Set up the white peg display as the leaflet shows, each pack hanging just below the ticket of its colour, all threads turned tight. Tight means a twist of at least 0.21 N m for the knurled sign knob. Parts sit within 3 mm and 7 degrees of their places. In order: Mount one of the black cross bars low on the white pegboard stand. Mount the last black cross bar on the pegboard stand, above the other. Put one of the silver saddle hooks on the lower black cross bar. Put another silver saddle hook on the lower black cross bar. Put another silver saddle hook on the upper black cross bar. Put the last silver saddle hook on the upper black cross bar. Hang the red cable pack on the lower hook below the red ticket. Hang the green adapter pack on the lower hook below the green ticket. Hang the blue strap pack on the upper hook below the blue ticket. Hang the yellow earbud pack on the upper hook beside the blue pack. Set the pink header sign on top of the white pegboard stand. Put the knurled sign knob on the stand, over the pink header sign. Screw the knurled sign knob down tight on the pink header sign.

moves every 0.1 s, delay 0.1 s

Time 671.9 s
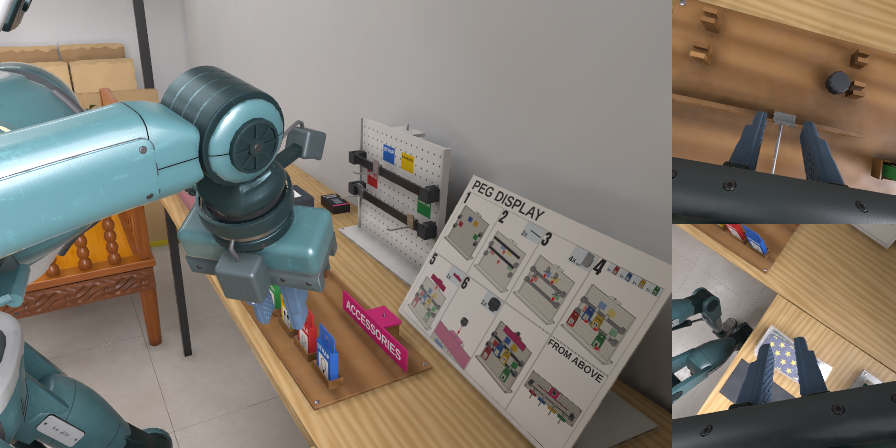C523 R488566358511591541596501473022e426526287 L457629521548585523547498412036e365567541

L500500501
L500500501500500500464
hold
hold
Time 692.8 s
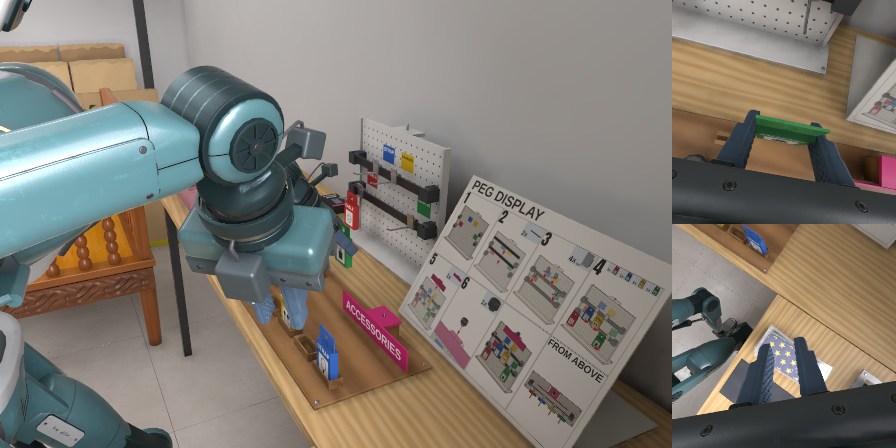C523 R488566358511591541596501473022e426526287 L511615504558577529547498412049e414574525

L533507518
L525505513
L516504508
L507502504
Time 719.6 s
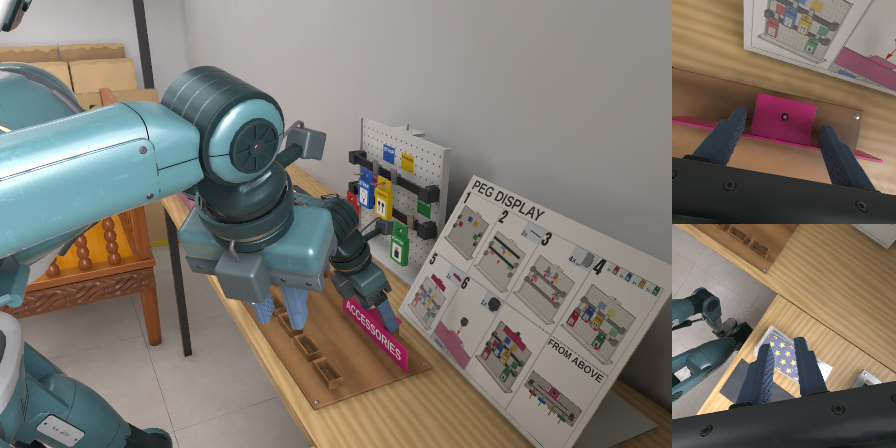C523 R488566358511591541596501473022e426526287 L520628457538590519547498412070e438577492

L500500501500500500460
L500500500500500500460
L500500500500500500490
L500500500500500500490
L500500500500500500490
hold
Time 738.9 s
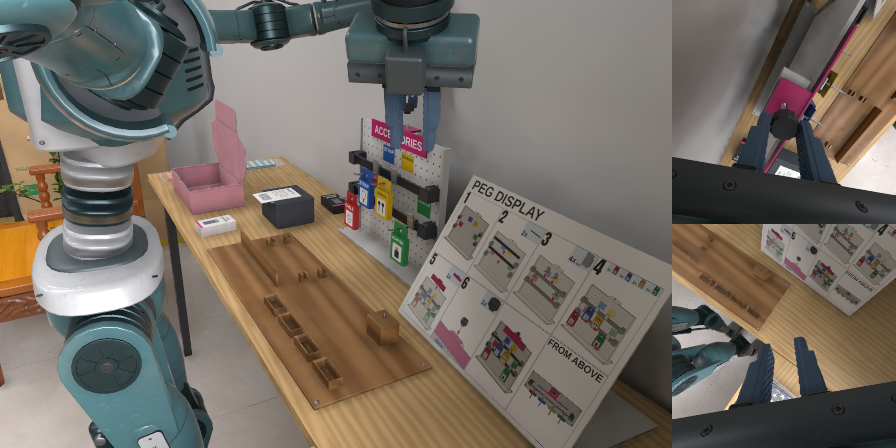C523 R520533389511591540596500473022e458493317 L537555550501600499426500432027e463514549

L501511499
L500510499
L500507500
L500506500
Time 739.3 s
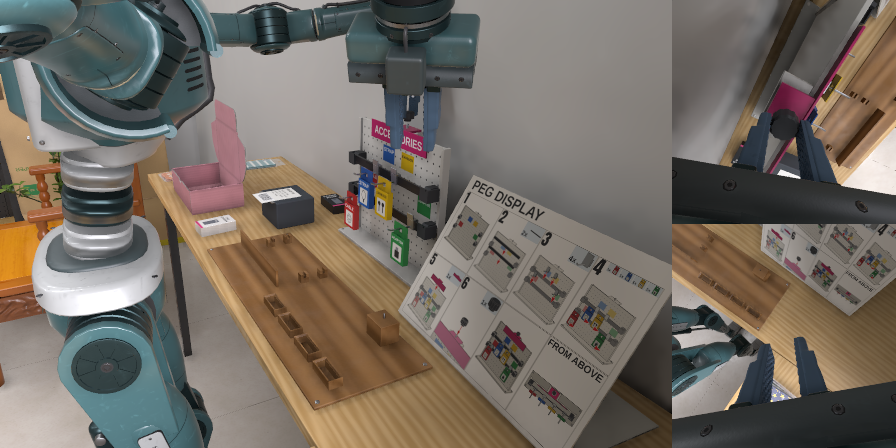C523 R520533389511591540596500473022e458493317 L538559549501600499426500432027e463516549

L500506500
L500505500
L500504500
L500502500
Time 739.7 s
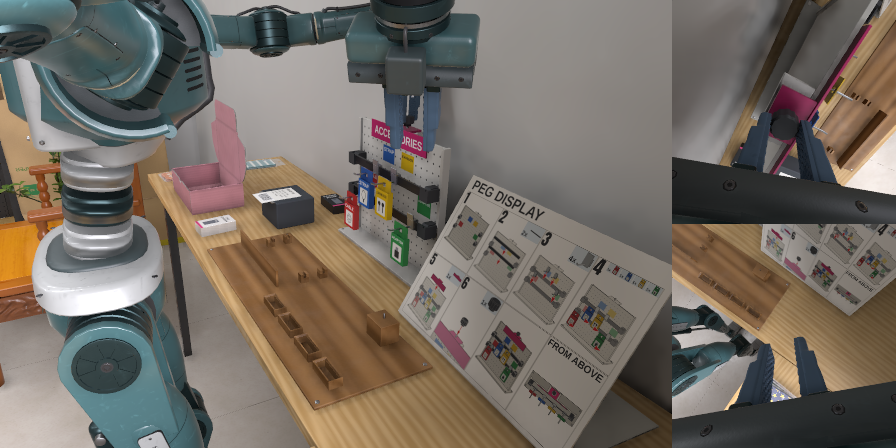C523 R520533389511591540596500473022e458493317 L538561549501600499426500432027e463517549

hold
hold
L500502500499522500500e500495501
L501502501499545499500
L501502500499555499500
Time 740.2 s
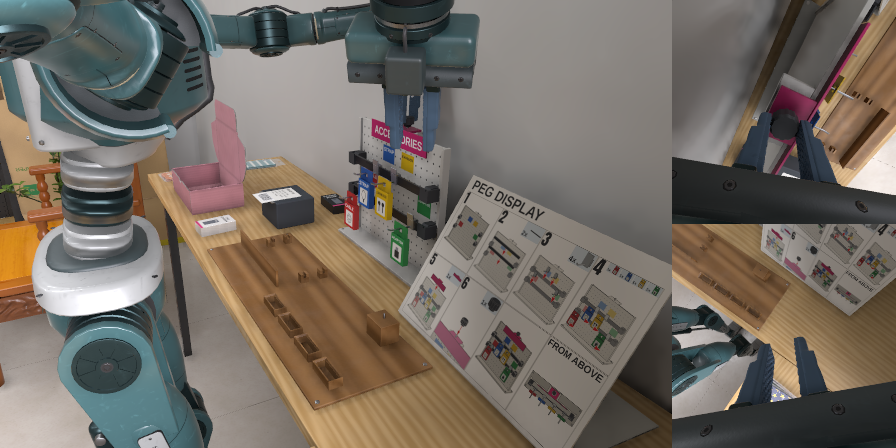C523 R520533389511591540596500473022e458493317 L538561549501600498414500449027e463515549

L501502500500556499500
L501502500500556499500
L501502500500556499500
L501502499499556499500
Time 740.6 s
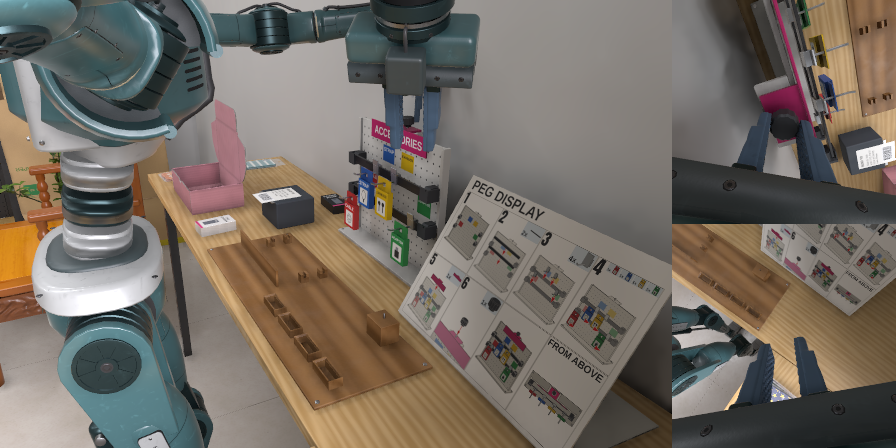C523 R520533389511591540596500473022e458493317 L538561549501600499403501525027e463515548

L501502499499557499500e500497500
L501502499499557499500
L500502499499556499500
L500502499499556499500
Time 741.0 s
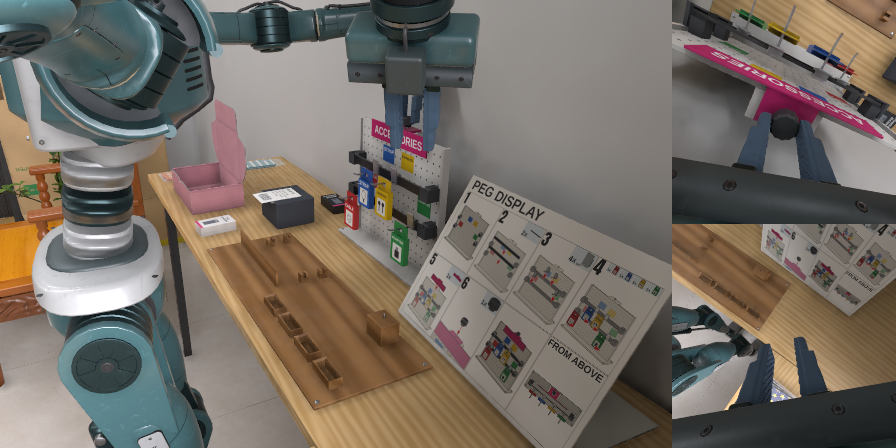C523 R520533389511591540596500473022e458493317 L539561549501600499451502587027e464514548

L500502499499556499500
L500502499499557499500e500498501
L499502499499557499500
L499502499499556499500
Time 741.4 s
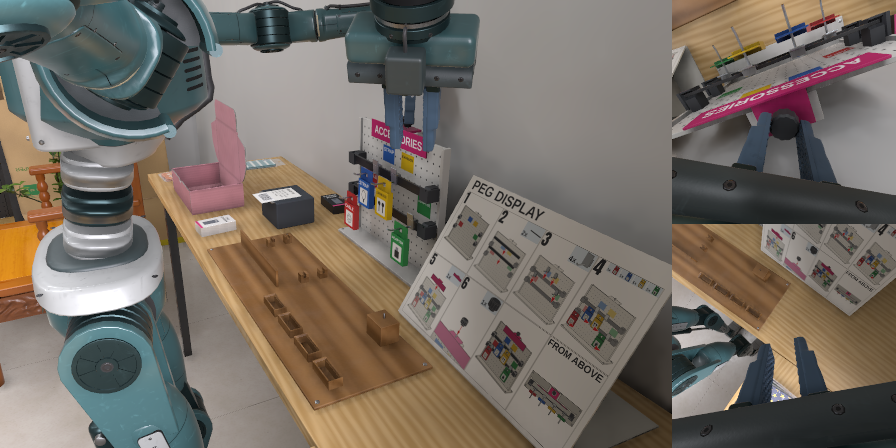C523 R520533389511591540596500473022e458493317 L539561549501600499529501596027e463514548

L499502499499556499500
L499502499499556500500
L499502499499556500500e500498500
L498502500499556499500
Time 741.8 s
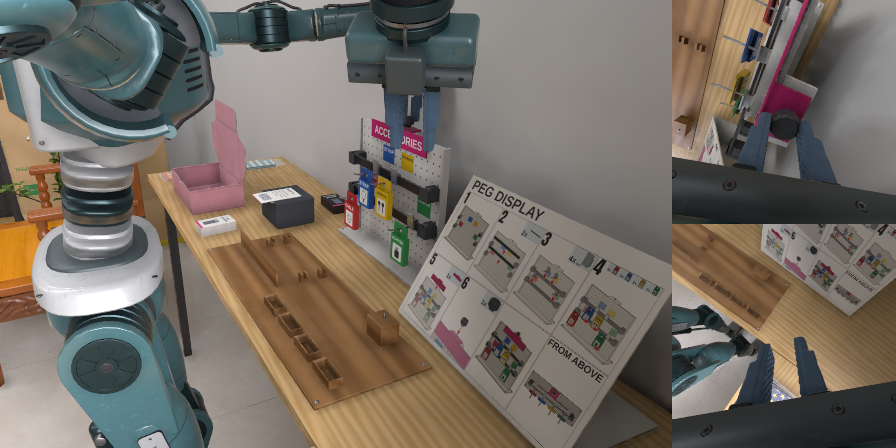C523 R520533389511591540596500473022e458493317 L539561548501600499589500546027e463514549

L498501500499553499500
L499499500500534500500
L499497500500514500500
hold
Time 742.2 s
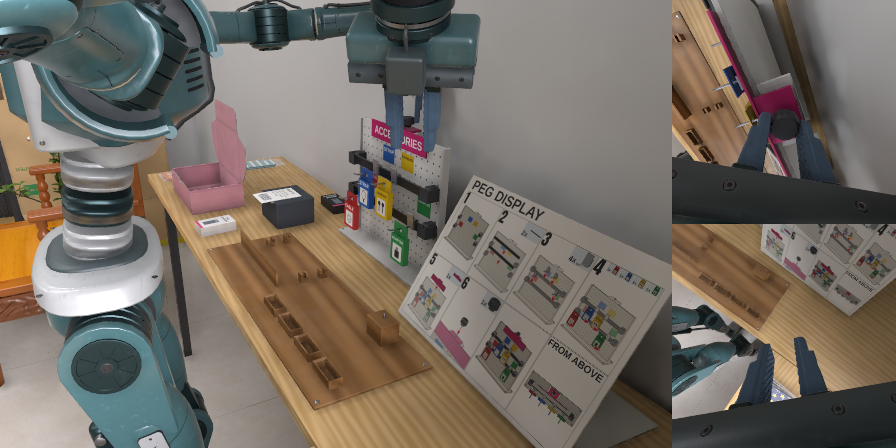C523 R520533389511591540596500473022e458493317 L538561548501600498599499488027e463514549

hold
hold
L500499500
L500500500500499500510
L500501500500499500509
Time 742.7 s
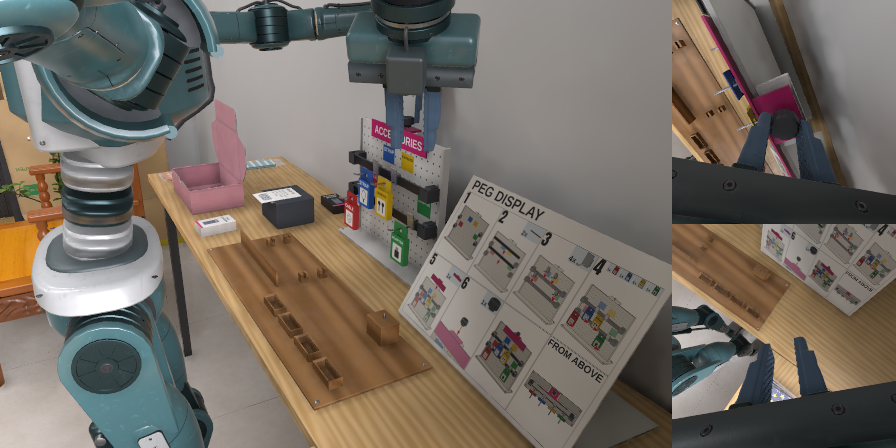C523 R520532389511591540596500473022e458493317 L538561548501600498599499487027e463514549

L499501500500500500500
hold
hold
hold
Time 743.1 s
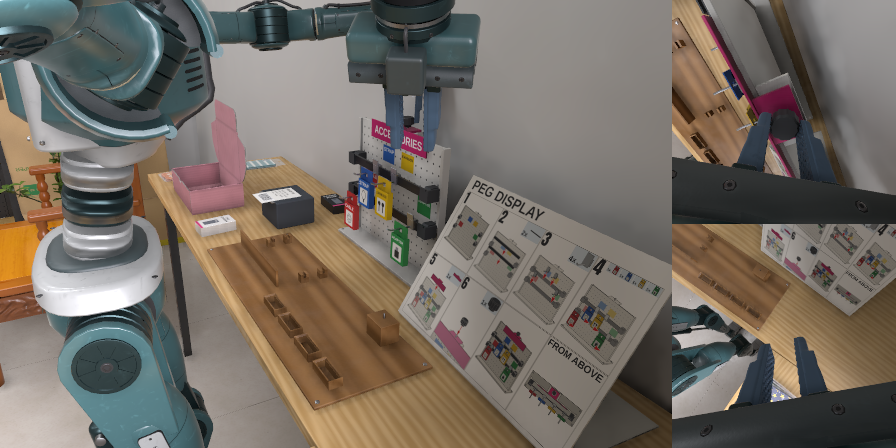C523 R520533389511591540596500473022e458493317 L538561548501600498599499487036e463514549

L500500500500496500500
L501500501500476500500
L501501502500454500500e500498501
L501501502500443501500
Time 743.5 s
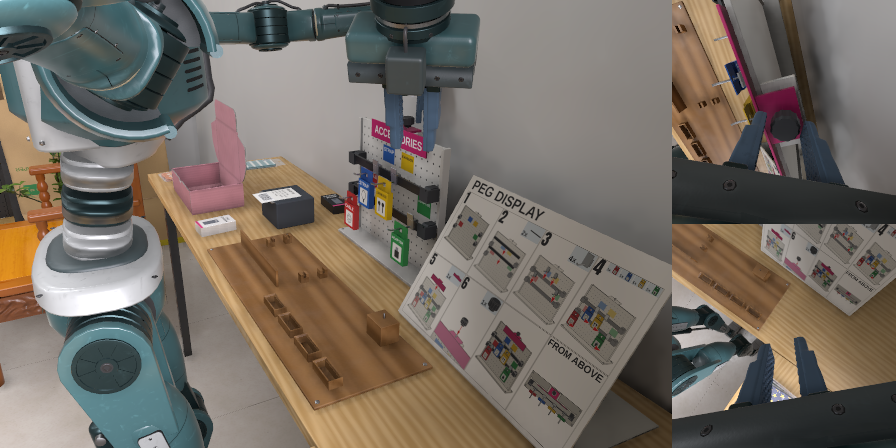C523 R520533389511591540596500473022e458493317 L538562549501600498598499520036e463514549

L500500501501441501500
L500500500501440501500
L500500500500440501500
L500500500500440501500
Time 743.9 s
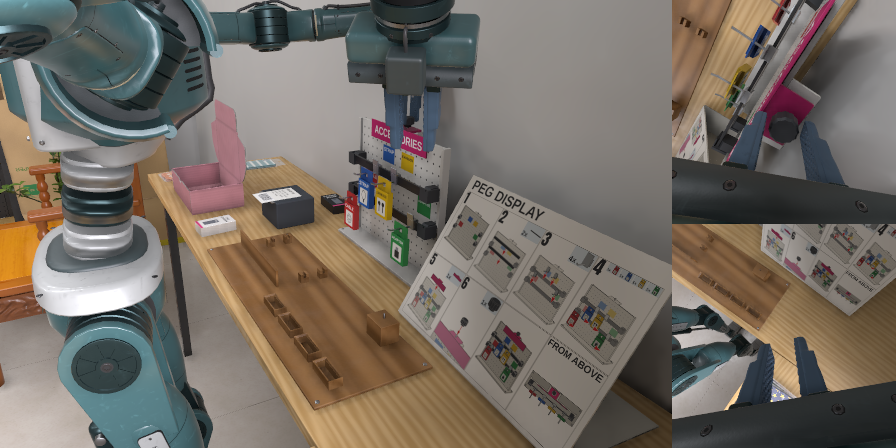C523 R520533389511591540596500473022e458493317 L538561549502600498549501587036e463515549

L500500499500440501500e501498500
L500500499500440501500
L500499500500441501500
L500500500500441501500
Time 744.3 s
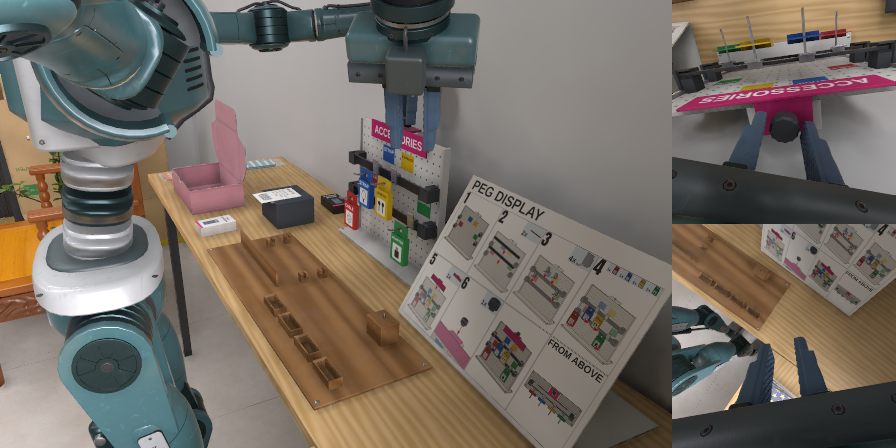C523 R520533389511591540596500473022e458493317 L538561549501600498466502594036e463515549

L500500500500440501500
L500500500500440501500e501500500
L500500500500440501500
L500500500501440501500
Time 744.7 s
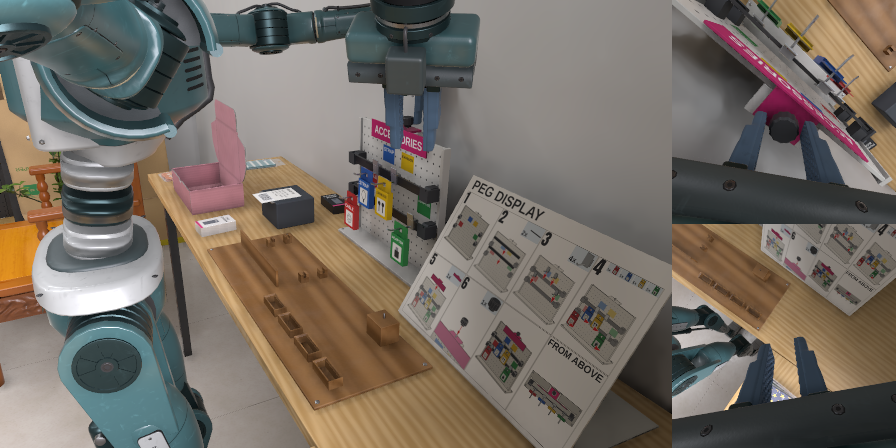C523 R520533389511591540596500473022e458493317 L538561549502600498407502536036e463515549

L500500500501440502500
L500500500500440501500e500501500
L500501500500444501464
L499500501500464500500
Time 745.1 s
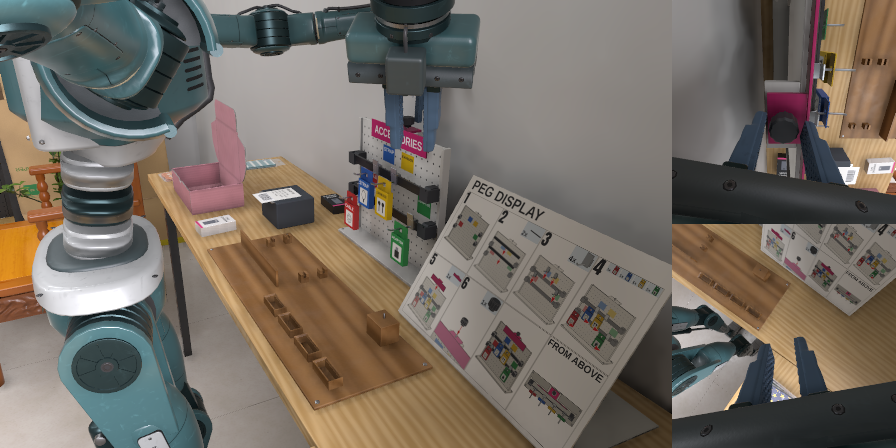C523 R520533389511591540596500473022e458493317 L538561549501600498411500454033e463516549

L500500500500486500500
L500500500
L500500500500504500500
L500500500500525500500
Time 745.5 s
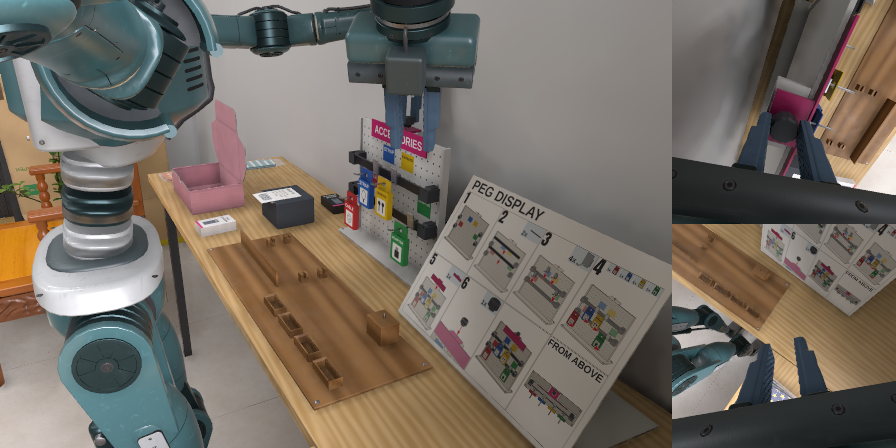C523 R520533389511591540596500473022e458493317 L538561549501600498416500445027e463516548

L500500500500548499500
L500500500500560499500e499496501
L500500500500562498500
L500500500499563498500
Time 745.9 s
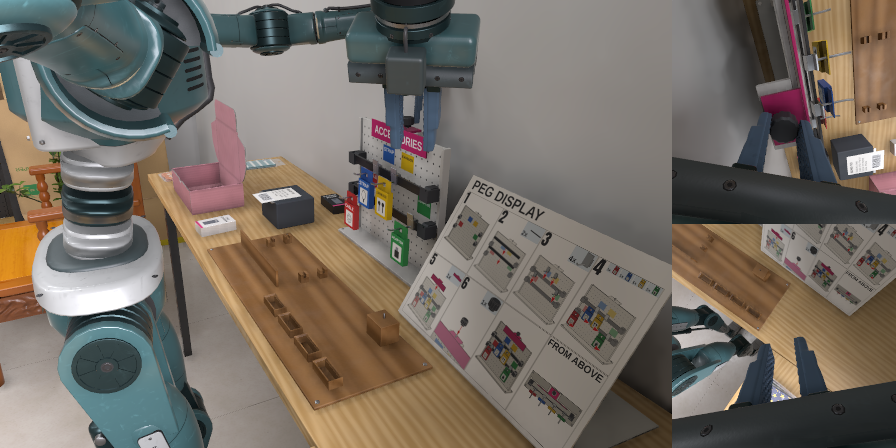C523 R520533389511591540596500473022e458493317 L538562549501600499402501518027e463515549

L500500500499563499500
L500500500499563499500e498496501
L500500500499563498500
L500500500499563498500
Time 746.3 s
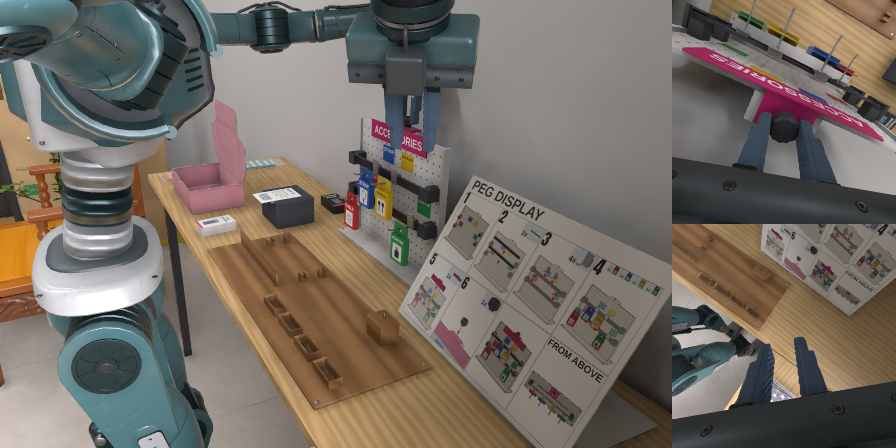C523 R520533389511591540596500473022e458493317 L538562549501600499454502589027e463514549

L500499500499562499500
L500499500499562499500
L500499500499563499500
L500499500499563499500e499495501
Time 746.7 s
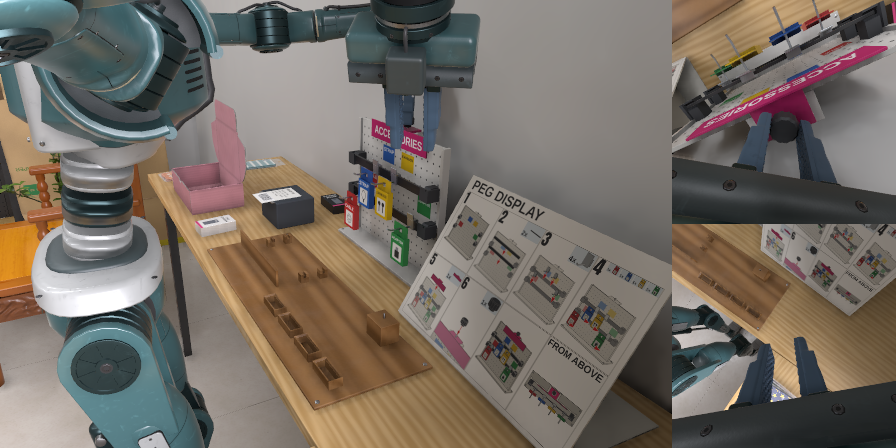C523 R520533389511591540596500473022e458493317 L538562549501600499540501591027e463515549

L500499500499563499500
L500499500499563499500
L500499500499558499500
L500499500499537499500
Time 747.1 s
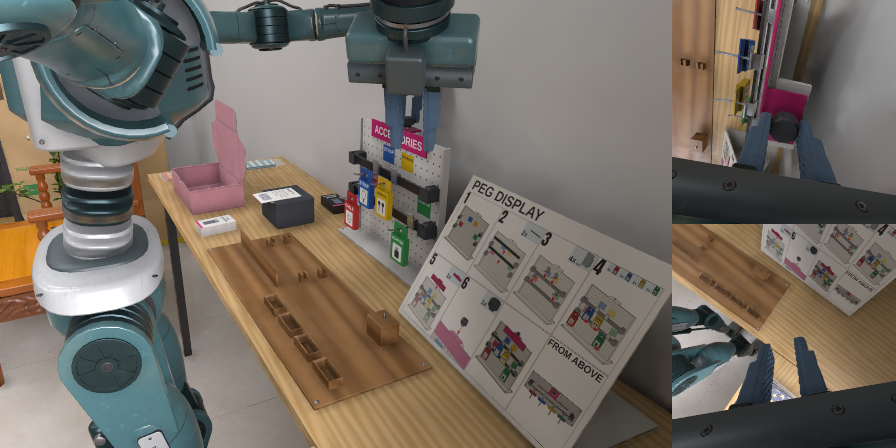C523 R520533389511591540596500473022e458493317 L538562549501600499596499527027e463514549

L500499500500515500500
L500499500500503500500
hold
hold
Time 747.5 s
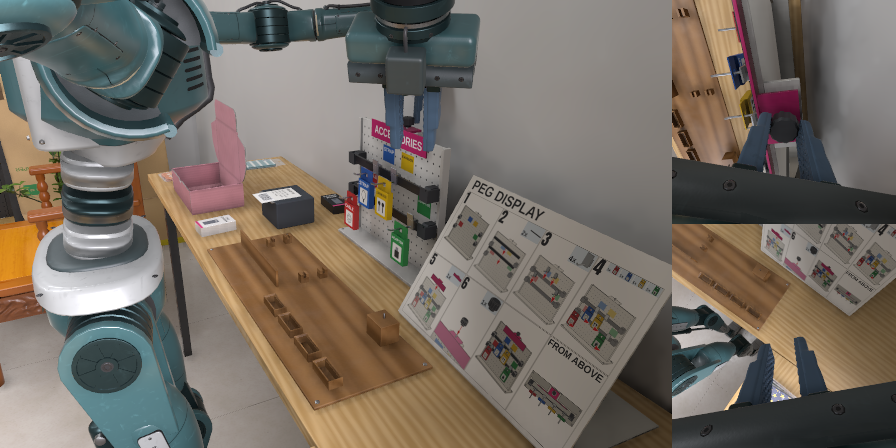C523 R520533389511591540596500473022e458493317 L538562549501600498599499514027e463514549

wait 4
L500498500500500500510
L500498500500500500509
hold
hold
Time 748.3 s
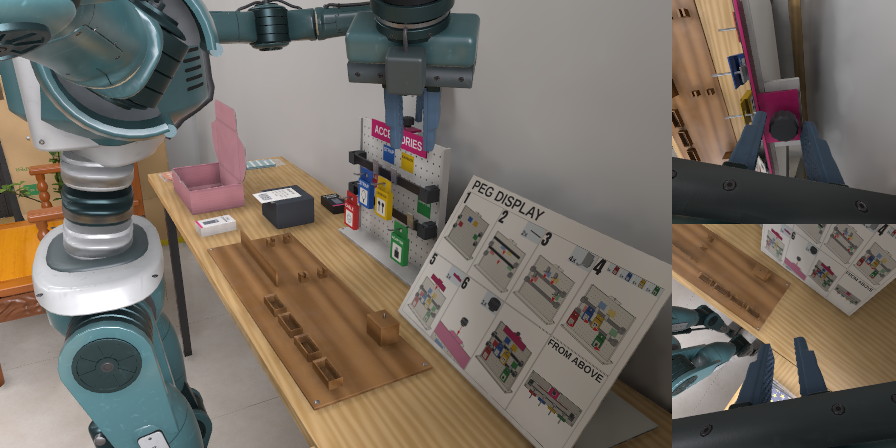C523 R520533389511591540596500473022e458493317 L538561549501600498599499514036e463514549

L500501500500487500500
L499501500500463500500
L499501500500445501500e500500501
L500501500500438501500
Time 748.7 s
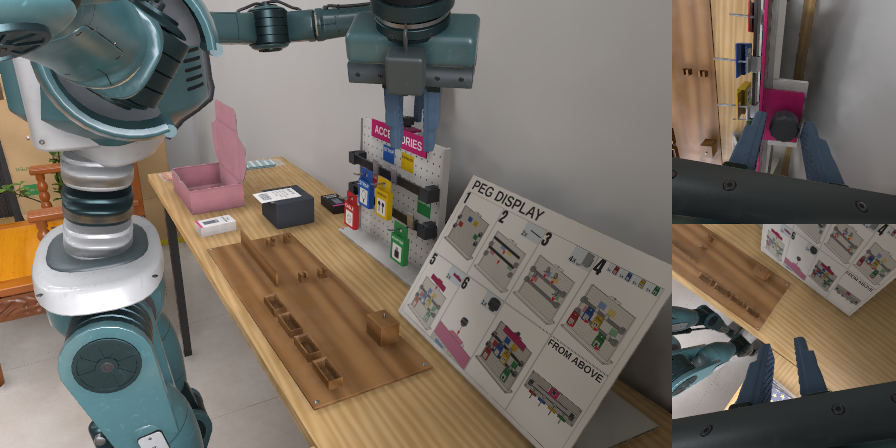C523 R520533389511591540596500473022e458493317 L538561549501600498583500556036e463514549

L501500500501437501500
L500500500501438501500
L500500500500438501500e501500500
L499500500500437501500
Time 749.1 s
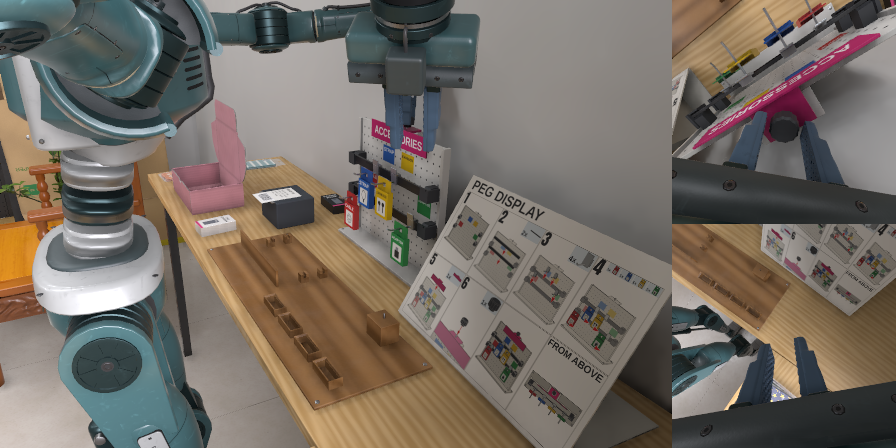C523 R520533389511591540596500473022e458493317 L538562549501600498508502600036e463515549

L500499501500437501500
L500500500500438501500e501499500
L500500500500438501500
L500500500500437501500
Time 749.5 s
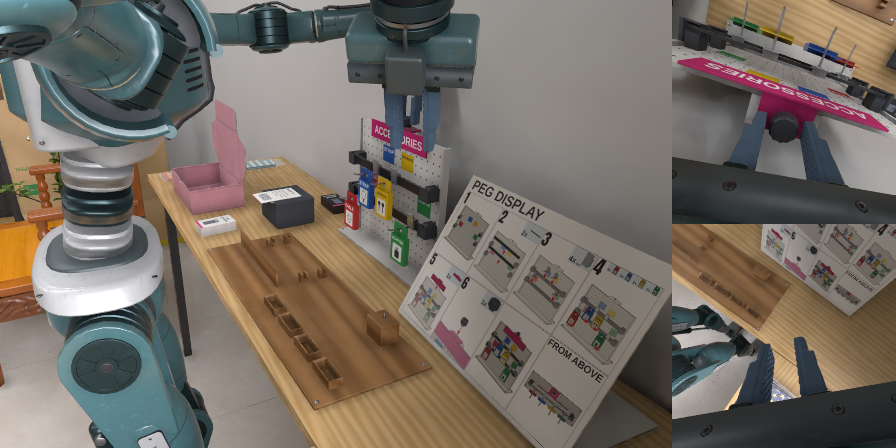C523 R520533389511591540596500473022e458493317 L538561549501600498427502568036e463515549

L500500500500437501500
L500500500500438502500
L500500500501438501500e501499500
L500501499501438501500
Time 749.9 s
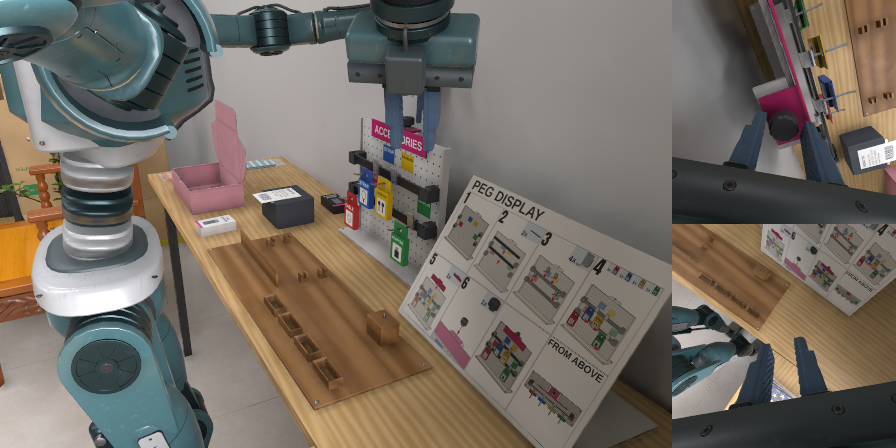C523 R520533389511591540596500473022e458493317 L538561549501600498401501486036e463516549

L500500500500451501464
L500499500500474500500
L500500500
hold
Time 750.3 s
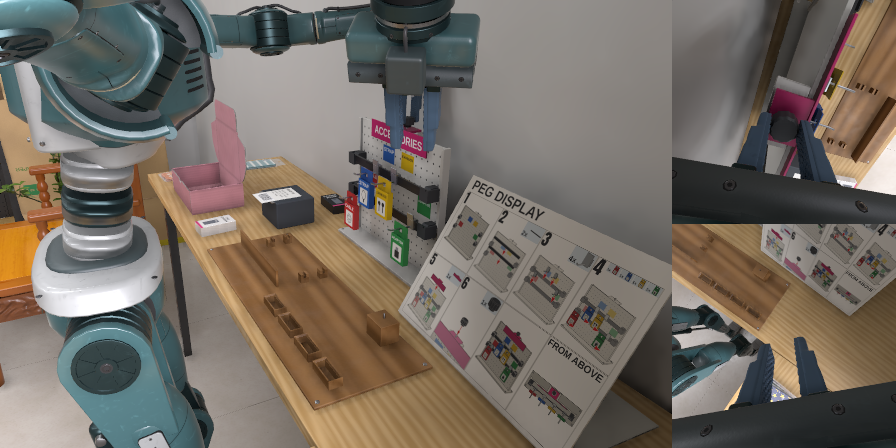C523 R520533389511591540596500473022e458493317 L538561549501600498417500444027e463516549

L500500500500514500500
L500500500500538499500
L500500500499556499500
L500500500499561499500e501496500
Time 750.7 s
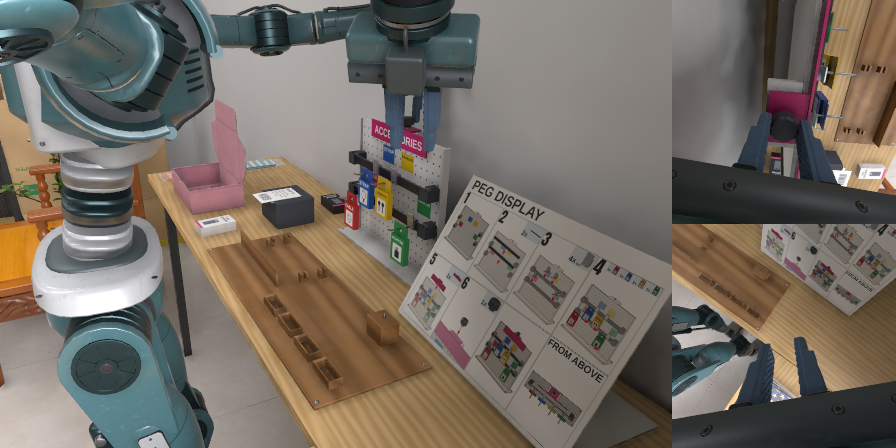C523 R520533389511591540596500473022e458493317 L538561549501600498401501486027e463516548

L500500500500562499500
L500500500499563499500
L500500500499563498500
L500500500499563498500
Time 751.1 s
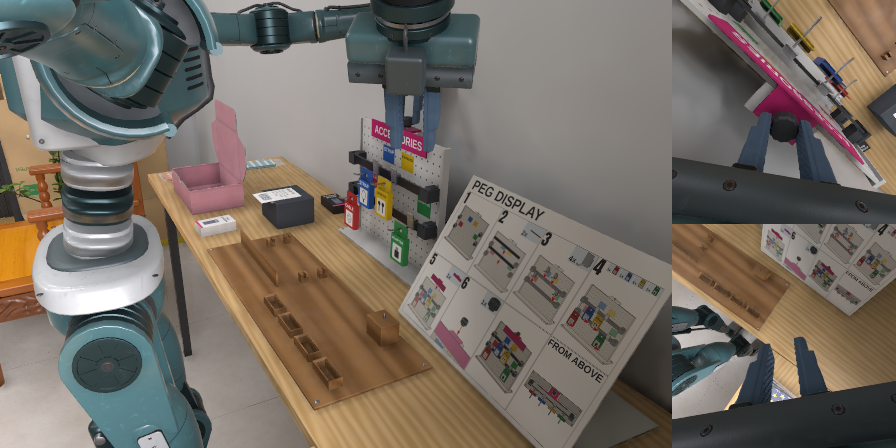C523 R520533389511591540596500473022e458493317 L538561549501600499427501569027e463515548

L499500500499562498500e499497503
Re500502500 L499500500499562499500
L499500500499563499500
L499500500499563499500e501498501
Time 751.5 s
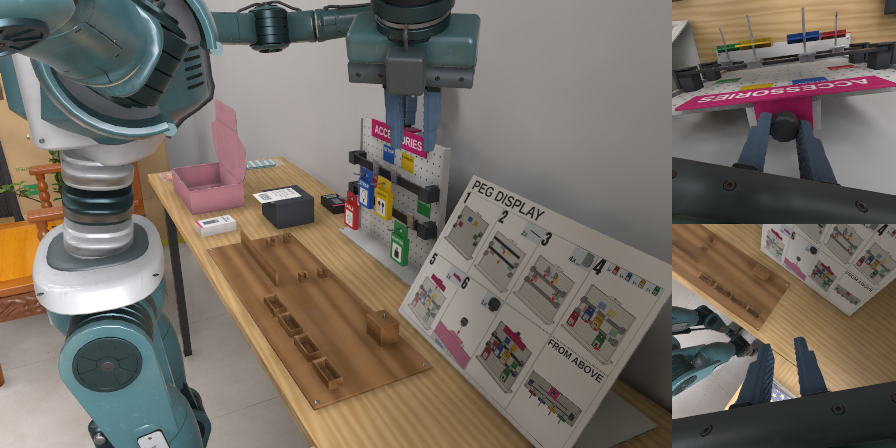C523 R520533389511591540596500473022e458493317 L538561549501600499508501600027e463515549

L499500500499563499500
L499500500499562499500
L499500500499562499500
L499500500499563499500
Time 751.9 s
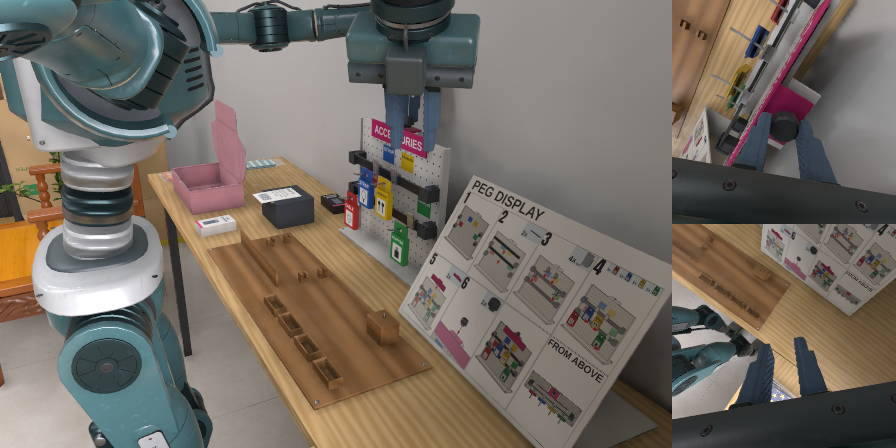C523 R520533389511591540596500473022e458493317 L538562549502600498583500556027e463514549

L499500500500550500500e500495500
L500500500500525500500
L500499500500507500500
hold
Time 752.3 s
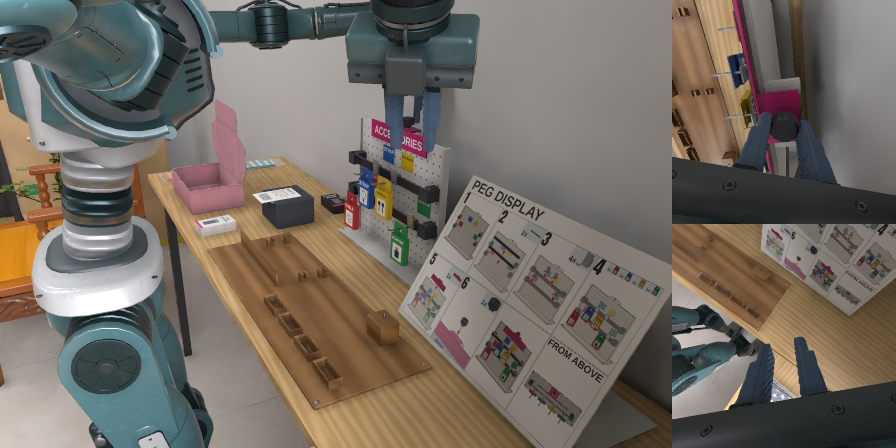C523 R520533389511591540596500473022e458493317 L538562549501600498599499514027e463513549

hold
L500499500500500500510
hold
hold
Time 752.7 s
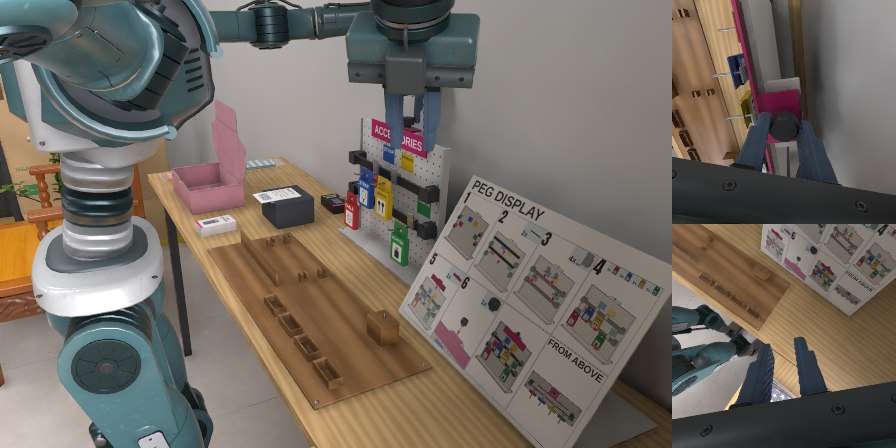C523 R520533389511591540596500473022e458493317 L538561549501600498599499514037e463513549

L500500500
L500501500500486500500
L500501500500462500500
L499501500500445501500
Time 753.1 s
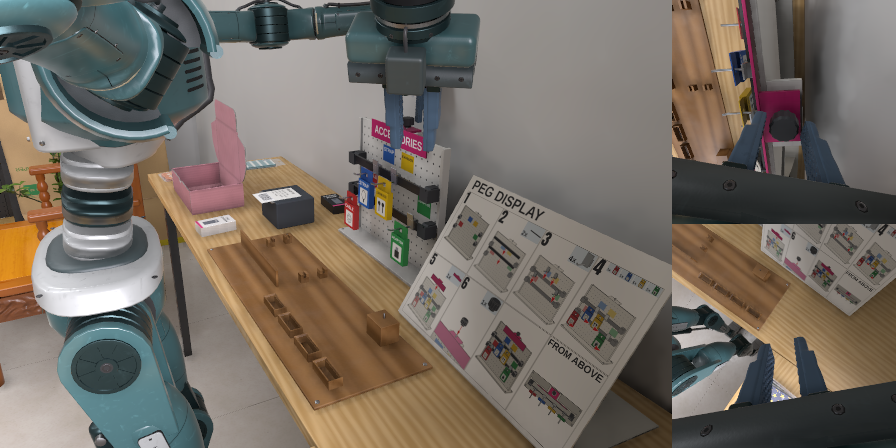C523 R520533389511591540596500473022e458493317 L538561549501600498593499537037e463513549

L499500501501439501500
L500500500501438501500
L500500500500437501500e501500500
L500501500500437501500
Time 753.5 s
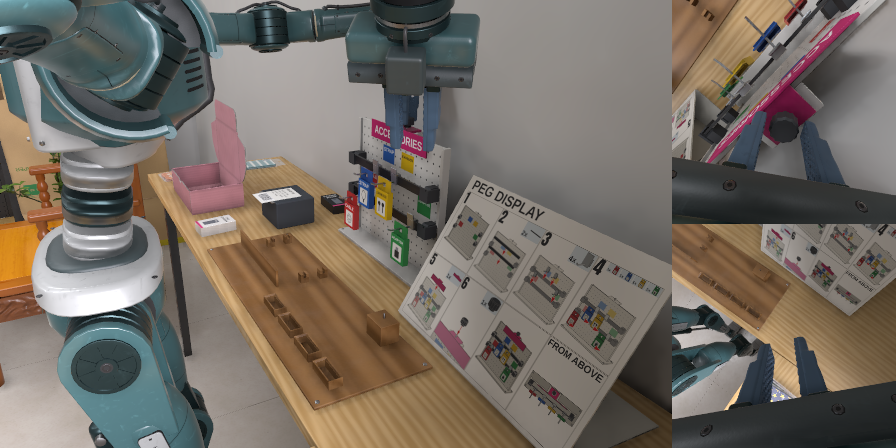C523 R520533389511591540596500473022e458493317 L538562549501600498530501595037e463515549

L500500501500437501500
L500500500500438501500
L500500500500438501500e501499500
L500500499500437502500
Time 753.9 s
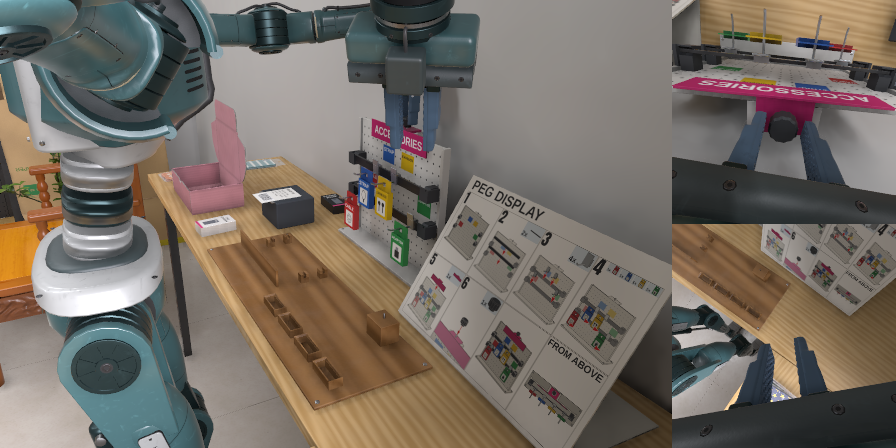C523 R520533389511591540596500473022e458493317 L538562549501600498444502583037e463515549

L500500500500437501500
L500500500501438501500
L500500500501438501500e501499500
L500500499500438501500
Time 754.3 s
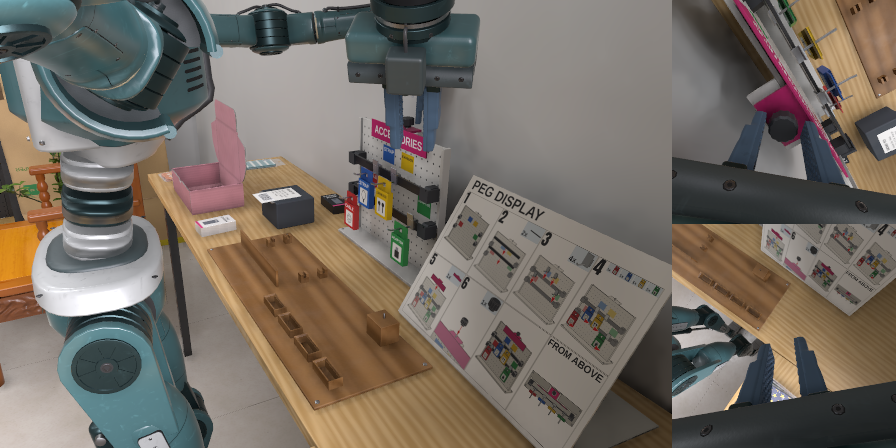C523 R520533389511591540596500473022e458493317 L538562549501600499400501508037e463515549

L500500500500437501500
L500500501500450501463
L500500500500475500500
L500500500500493500500
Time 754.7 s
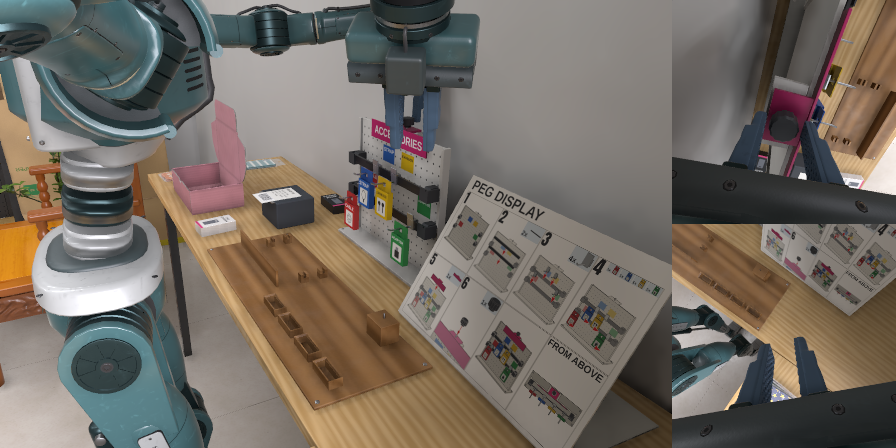C523 R520533389511591540596500473022e458493317 L538561549501600498417500444028e463516549

hold
hold
hold
L500500500500514500500
L500500500500538499500
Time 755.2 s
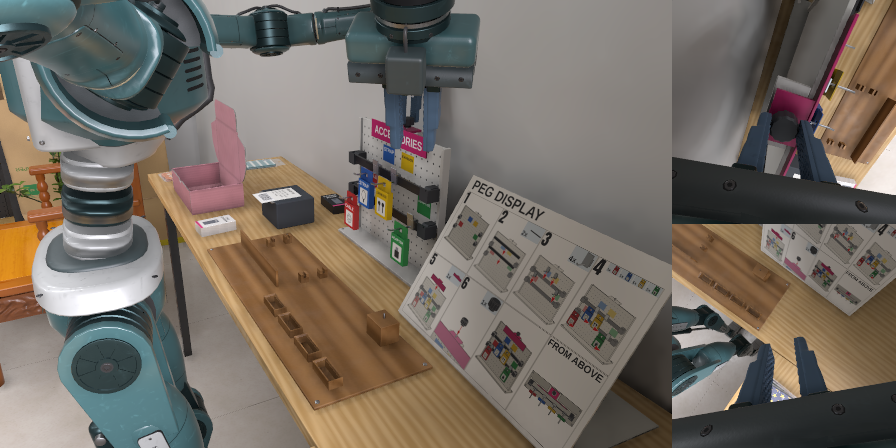C523 R520533389511591540596500473022e458493317 L538561549501600498416500445027e463516549

L500500500500555499500
L500500500500561499500e499496501
L500500500500562499500
L500500500499563499500
